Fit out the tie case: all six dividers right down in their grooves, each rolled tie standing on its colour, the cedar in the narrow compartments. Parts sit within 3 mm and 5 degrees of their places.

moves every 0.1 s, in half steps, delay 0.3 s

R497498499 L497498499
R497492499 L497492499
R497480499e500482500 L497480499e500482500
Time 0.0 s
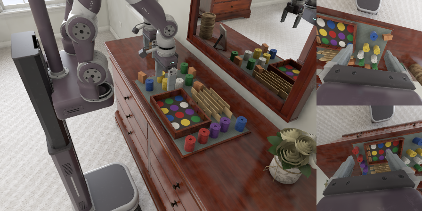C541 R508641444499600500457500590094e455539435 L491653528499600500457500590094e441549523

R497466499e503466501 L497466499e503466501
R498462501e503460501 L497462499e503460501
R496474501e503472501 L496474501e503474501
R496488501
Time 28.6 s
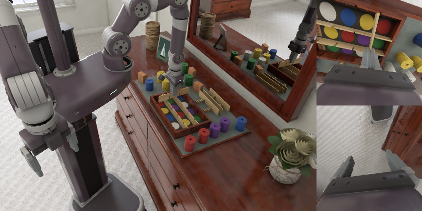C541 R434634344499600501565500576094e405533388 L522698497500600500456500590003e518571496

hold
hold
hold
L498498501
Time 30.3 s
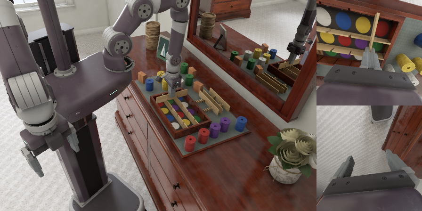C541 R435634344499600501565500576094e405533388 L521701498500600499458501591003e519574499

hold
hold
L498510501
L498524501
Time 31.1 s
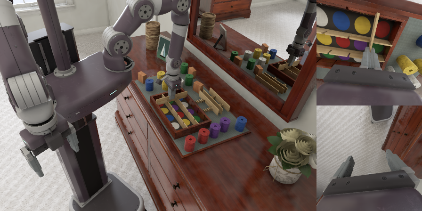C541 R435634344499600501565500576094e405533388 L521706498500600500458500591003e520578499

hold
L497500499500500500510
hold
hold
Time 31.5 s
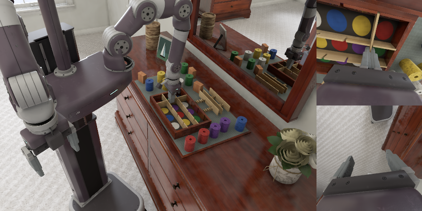C541 R435634344499600501565500576094e405533388 L521711498500600500458500591003e522584500

hold
hold
hold
L499454498
L504416499500494500500
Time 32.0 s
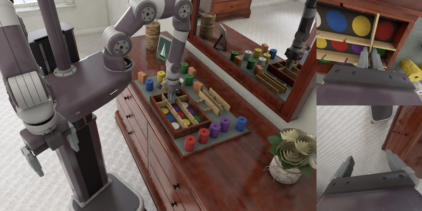C541 R435634344499600501565500576094e405533388 L521711498500600500459500591013e523584500

L539426500500466500500
Re500498500 L575460499500434500500e500472471
L605484501500410500500e516502470
Re498502504 L620494505503400501500e524518471
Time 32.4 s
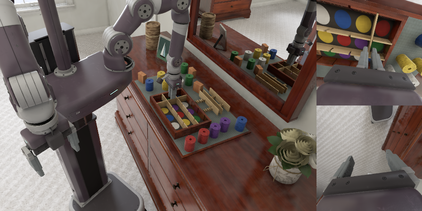C541 R435634344499600501565500576094e405533388 L522701498500600500455500589013e520576498

L624498504503394501500
L625498501501392497500
L618500499498394497500
L609502500498402497500
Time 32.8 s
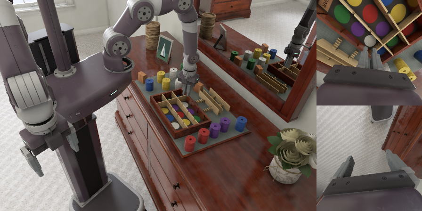C541 R435634344499600501565500576094e405533389 L544698499499600501410498544013e522574492

L583512501498424497500
L552524501499448496500
L526532502501474497500
L510532500
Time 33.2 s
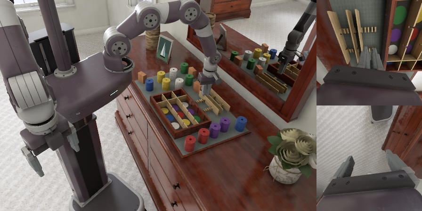C541 R435634344499600501565500576094e405533389 L568699499498600500403498474013e529583490

L500520500
hold
hold
hold
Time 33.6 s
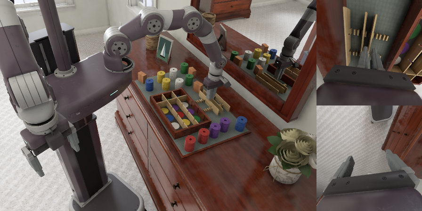C541 R435634344499600501565500576094e405533389 L574705499499600500409499458013e533592489

hold
L497512499
L497528499
L497536499
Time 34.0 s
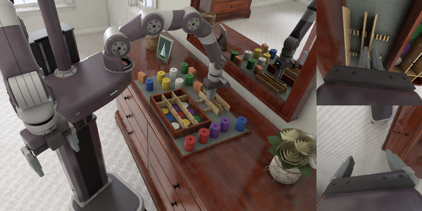C541 R435634344499600501565500576094e405533389 L574706499499600500409499459013e533593489

L497530499
L497518499
hold
hold
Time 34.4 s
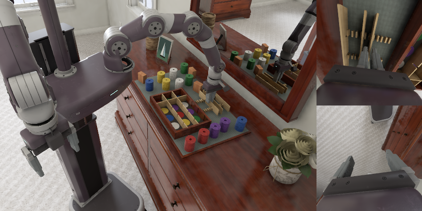C541 R435634344499600501565500576094e405533389 L574712499499600500409499459013e534597490

L497496499499500498487
hold
hold
hold
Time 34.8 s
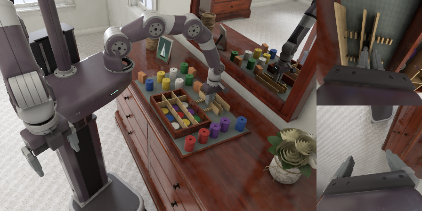C541 R435634344499600501565500576094e405533389 L574713499499600500409499459012e534600490

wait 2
L497480499
L494458499
L488428496500506500500
L473412492500518500500
